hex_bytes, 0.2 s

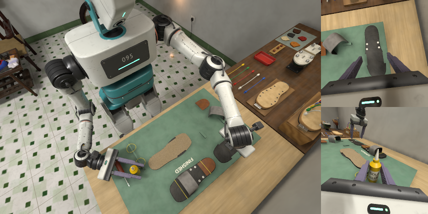R -127 726 119, 95 24 -18, -18 0 -98, 40. L 307 714 235, 30 93 21, 58 0 -81, 95. Base. Camera 781, -4 85 53, 100 5 0

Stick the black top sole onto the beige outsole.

800800800800800800C2B800800800800800800420800800800
